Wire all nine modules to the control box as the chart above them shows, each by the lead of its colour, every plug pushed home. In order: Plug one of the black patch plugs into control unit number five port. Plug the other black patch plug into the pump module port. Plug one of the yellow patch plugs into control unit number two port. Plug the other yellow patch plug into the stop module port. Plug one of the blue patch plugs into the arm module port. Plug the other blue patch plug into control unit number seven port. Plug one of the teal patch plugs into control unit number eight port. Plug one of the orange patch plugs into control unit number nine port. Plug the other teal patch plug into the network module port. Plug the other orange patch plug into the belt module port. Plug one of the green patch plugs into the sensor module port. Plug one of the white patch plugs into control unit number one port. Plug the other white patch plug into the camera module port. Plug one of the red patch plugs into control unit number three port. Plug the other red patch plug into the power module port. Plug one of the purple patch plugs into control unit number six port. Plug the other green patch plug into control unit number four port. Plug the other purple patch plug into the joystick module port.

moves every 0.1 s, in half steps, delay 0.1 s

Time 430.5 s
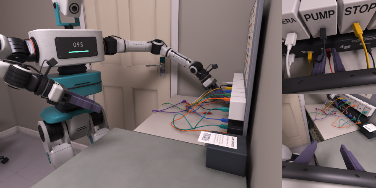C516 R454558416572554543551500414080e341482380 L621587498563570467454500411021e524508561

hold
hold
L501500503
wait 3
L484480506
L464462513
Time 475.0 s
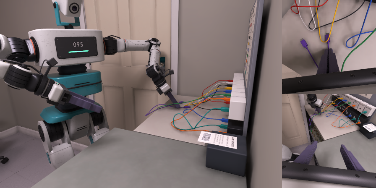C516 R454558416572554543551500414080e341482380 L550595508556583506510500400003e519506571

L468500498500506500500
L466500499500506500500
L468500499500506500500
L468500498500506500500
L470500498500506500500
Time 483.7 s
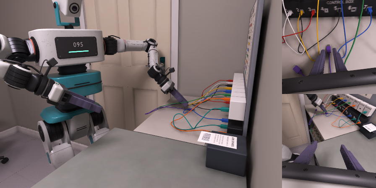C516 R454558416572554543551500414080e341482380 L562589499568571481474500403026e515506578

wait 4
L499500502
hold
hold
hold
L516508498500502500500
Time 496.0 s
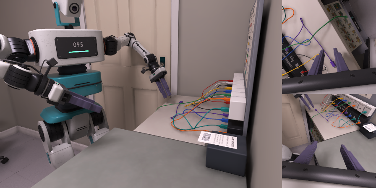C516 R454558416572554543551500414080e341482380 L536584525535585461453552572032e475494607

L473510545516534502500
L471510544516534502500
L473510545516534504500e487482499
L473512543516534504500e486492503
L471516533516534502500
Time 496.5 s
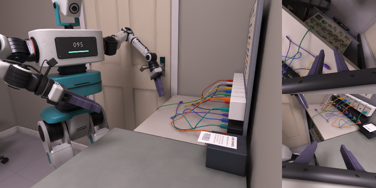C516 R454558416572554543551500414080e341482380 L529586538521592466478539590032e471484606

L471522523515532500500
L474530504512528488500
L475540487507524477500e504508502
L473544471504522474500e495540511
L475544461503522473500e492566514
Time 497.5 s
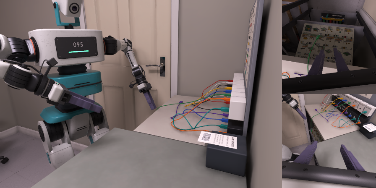C516 R454558416572554543551500414080e341482380 L515606529539586467531522593032e468504609

L492518492506510490500e578476480
L489522489505510489500e633460452
L485530474502514484500e662482423
L479536461500518478500e662524397
L477538456501520477500
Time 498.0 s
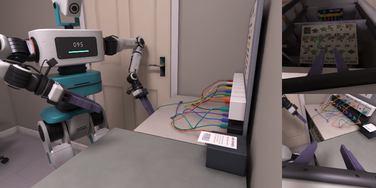C516 R454558416572554543551500414080e341482380 L511614524547581465546512588032e501504593

L475540455502520475500e607588374
L477538458502518475500e564598393
L480532466501516481500e526578433
L487520479501510487500e508548466
L494508493
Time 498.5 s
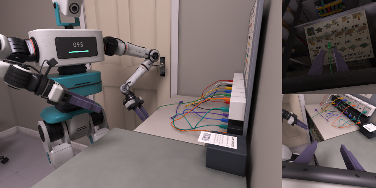C516 R454558416572554543551500414080e341482380 L505623514556571457560501580032e516525569

hold
L500500500
hold
L501504498501496498500
L506508496501490498500e498520490
L509514495503484497497e493532491
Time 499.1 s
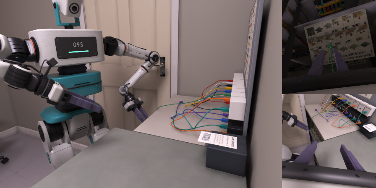C516 R454558416572554543551500414080e341482380 L505623514557570458559500581032e517527568

L509516495503480497500e491538485
L507514494502480496500e493538480
L509514493502480496500
L509516493502480496500
L509514495502480496500
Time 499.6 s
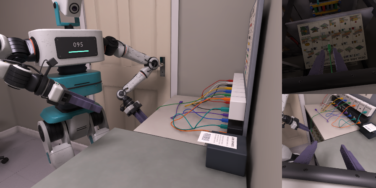C516 R454558416572554543551500414080e341482380 L508627512566569470544497590029e515536563

L507514494502482496500
L509514495502484496500
L510514496501488498497
L515516495501494498497
L518518494500500500497
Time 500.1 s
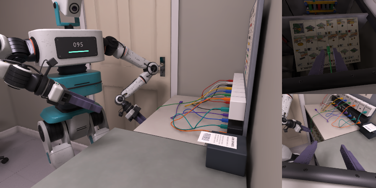C516 R454558416572554543551500414080e341482380 L511632510572567482529494596029e513544556

L519518495
L517514496
hold
hold
L500500500
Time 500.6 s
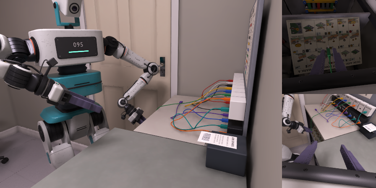C516 R454558416572554543551500414080e341482380 L514635509572567482529494596026e513544556

L500500500502500501474
hold
hold
hold
hold
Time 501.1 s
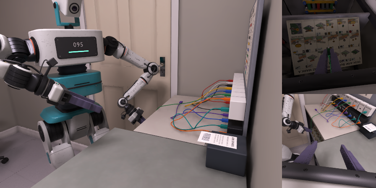C516 R454558416572554543551500414080e341482380 L514635509572567483529494595010e514544556

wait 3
L503492519496500509500
L503480538494500519500
L502470553492502529500
L502464562491502533500
L504454562490496535500
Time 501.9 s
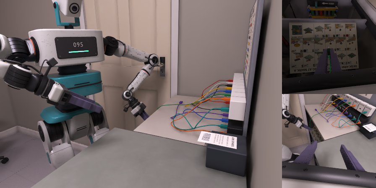C516 R454558416572554543551500414080e341482380 L515630518560578479530503595010e515531567

L507444557492490534500
L510438548497484529500
L512434540499478528500
L513428536500474526500
L516424535500474526500
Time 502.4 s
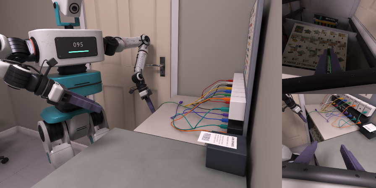C516 R454558416572554543551500414080e341482380 L518614532538591482513514598010e502499592

L513428536502474527500
L512430533503476525500
L511430531501476524500
L514432530501476524500e464436493
L514440519497474523500e473454493
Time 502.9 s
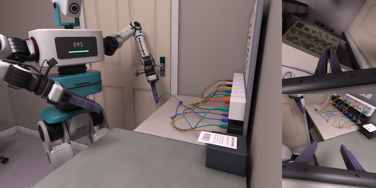C516 R454558416572554543551500414080e341482380 L522593541519598491486512598010e488476596

L516452504494472519500e489472491
L515466495490470513500
L514478488486468507500
L514484486484466502500
L515488485485466500500
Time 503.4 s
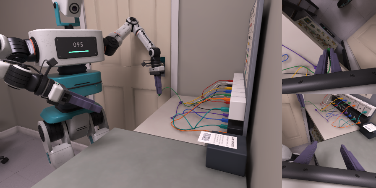C516 R454558416572554543551500414080e341482380 L527582541510598484455519587010e482469596

L518490482485466500500
L517490481484466502500
L517490479484466502500
L517488479484466502500
L518490477485468500500
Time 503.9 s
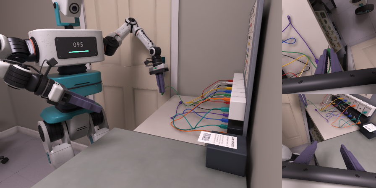C516 R454558416572554543551500414080e341482380 L531579536515596475431528567010e481469597

L519490480485466500500
L519490480484466502500
L519488480484468502500
L519488480485468500500
L519490480485466500500
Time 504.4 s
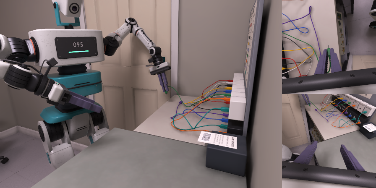C516 R454558416572554543551500414080e341482380 L536576530523591467414535537010e481469597

L519490480484466502500
L519488480484466502500
L518488482484466502500
L518488482485466500500
L519490480485466500500
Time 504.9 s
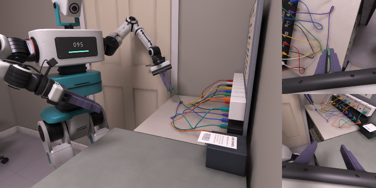C516 R454558416572554543551500414080e341482380 L542573525533587462407536502010e482468595

L521490481484466502500
L520490482484466502500
L520490484484466502500
L520490484484466502500
L520490484484466502500
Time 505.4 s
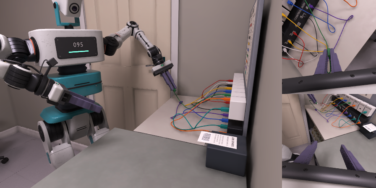C516 R454558416572554543551500414080e341482380 L547571520544581462411533467010e483475599

L520492484485466500500
L519492486485466500500
L523490481484466502500
L527490477484466502500
L544490462481468503500
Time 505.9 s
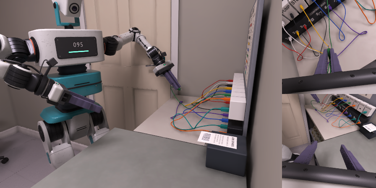C516 R454558416572554543551500414080e341482380 L553568515555577466427524436010e487486600

L564486445477470503500
L575486434477472503500
L578490433477472503500
L568490442480476502500
L551492456484480502500
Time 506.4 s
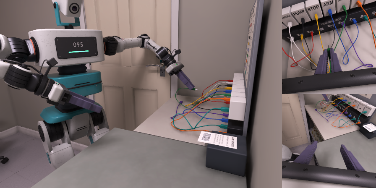C516 R454558416572554543551500414080e341482380 L571565498561572467448505415010e503498591

L530494474489488500500
L513498490
hold
hold
L503502499
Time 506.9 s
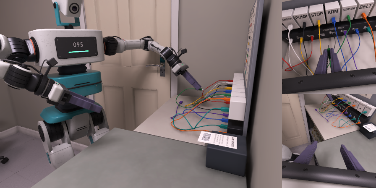C516 R454558416572554543551500414080e341482380 L577564494563570467454500411010e509502585

L524506488
L548512479
L564524472
L566536471
L551554476
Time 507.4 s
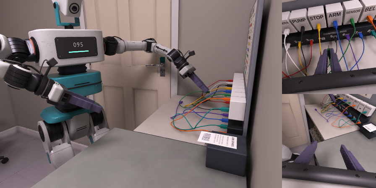C516 R454558416572554543551500414080e341482380 L588568489562571467454500411010e514506579

L537568485
L538566497e518518468
L546558504e514516471
L550538506
L547526507
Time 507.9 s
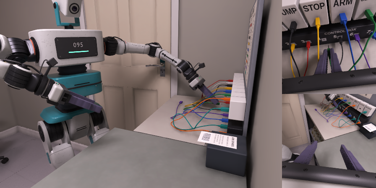C516 R454558416572554543551500414080e341482380 L602585486563571467454500411010e520514568

L541512500
L533504494
L518500492
hold
hold
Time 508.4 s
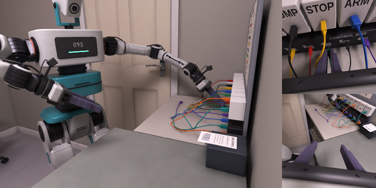C516 R454558416572554543551500414080e341482380 L609587486563571467454500411010e522516563

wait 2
L504500500
L508500497
L509500495
L510500496
L511498494
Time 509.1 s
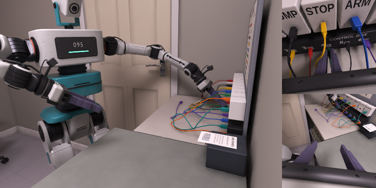C516 R454558416572554543551500414080e341482380 L610587485563571467454500411010e522517562

L513500495
L514500493
L514500493
L516500492
L519500491
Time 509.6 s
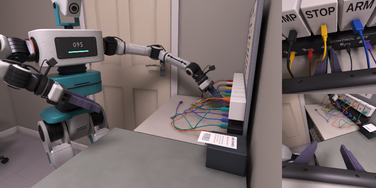C516 R453558416573554543551500414080e341482380 L612587484562571467454500411010e523517560

L522500490
hold
L502502501499500497500
hold
hold
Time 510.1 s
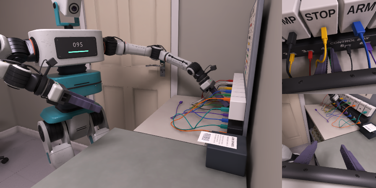C516 R454558416572554543551500414080e341482380 L613587484562571468454500411010e523517559

L503500499
hold
hold
L500500500
hold
hold
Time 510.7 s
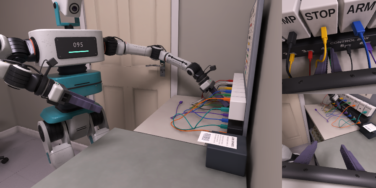C516 R454558416572554543551500414080e341482380 L613587484563571468454500411010e523517559

hold
L500500500500500500510
hold
hold
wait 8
L503500499498500499500
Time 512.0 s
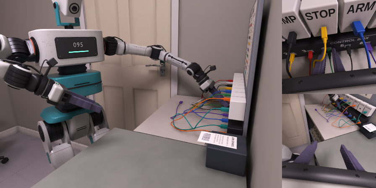C516 R454558416572554543551500414080e341482380 L613587484563571467454500411020e523517559

hold
hold
L498498499
L497498501502500501480
L499498502
hold
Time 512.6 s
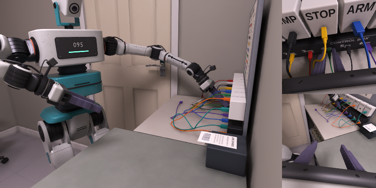C516 R454558416572554543551500414080e341482380 L613587484563571467454500411020e523517560

hold
hold
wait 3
L503500499
L506500496
L511500494
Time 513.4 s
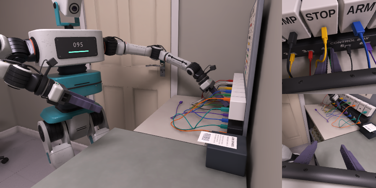C516 R454558416572554543551500414080e341482380 L613586484562571468454500411010e523517560

L516500492
L518500492
L503504499500500500500
L503502499499500497500
hold
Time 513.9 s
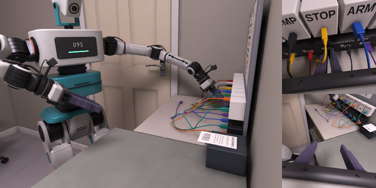C516 R454558416572554543551500414080e341482380 L613586484562572468454500411010e523517559

hold
hold
hold
L500502500500500500500
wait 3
L500502500500500500510
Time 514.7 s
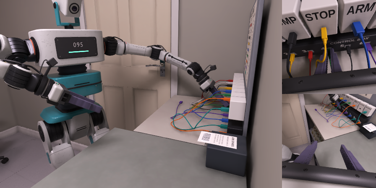C516 R454558416572554543551500414080e341482380 L613586484562571468454500411010e523517559

hold
hold
hold
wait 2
L500498500
L498496499498500499480
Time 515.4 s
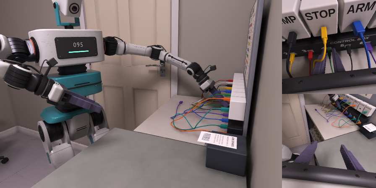C516 R454558416572554543551500414080e341482380 L613587484562571468454500411020e523518559

hold
hold
L500500500
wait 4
L503500499
L505500498
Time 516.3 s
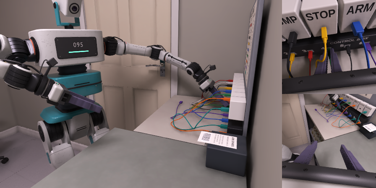C516 R454558416572554543551500414080e341482380 L613586484562571467454499411010e523517560

L510500496
L516500494
L519502491
hold
L503502499499500497500
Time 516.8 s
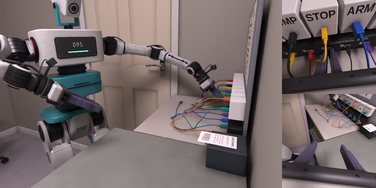C516 R453557416573554543551500414080e341482380 L613586484561572468454500411010e523518559

hold
hold
hold
hold
hold
L500502500500500500500
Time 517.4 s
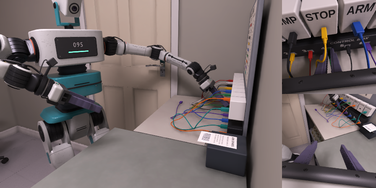C516 R454558416572554543551500414080e341482380 L613586484562572468454500411010e523517559

hold
hold
hold
L500502500500500500510
hold
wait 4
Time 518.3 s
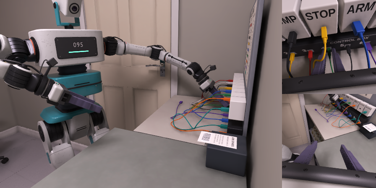C516 R454558416572554543551500414080e341482380 L613587484562572468454500411020e523517560

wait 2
L489474506499500497500
L471452512
L447444508
L429446499
L427436504500496500500
